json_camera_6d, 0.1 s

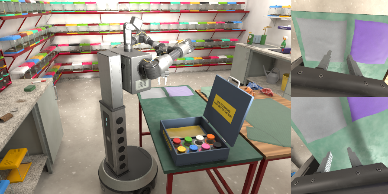R 152 -125 1781, 0 91 41, 100 0 -1, 46. L 154 -203 1952, 0 91 42, 100 0 -1, 46. Base. Camera 799, 0 -91 -42
{"right": {"position": [0.152, -0.125, 1.781], "rotation": [0.013, -0.415, 0.910, 1.000, 0.003, -0.012], "gripper": 0.046}, "left": {"position": [0.154, -0.203, 1.952], "rotation": [0.011, -0.420, 0.907, 1.000, 0.003, -0.010], "gripper": 0.046}, "base": [0.000, 0.000, 0.000]}

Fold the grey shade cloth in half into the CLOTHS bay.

{"right": {"position": [0.152, -0.125, 1.781], "rotation": [0.013, -0.416, 0.909, 1.000, 0.004, -0.012], "gripper": 0.046}, "left": {"position": [0.154, -0.203, 1.951], "rotation": [0.011, -0.421, 0.907, 1.000, 0.004, -0.010], "gripper": 0.046}, "base": [0.000, 0.000, 0.078]}
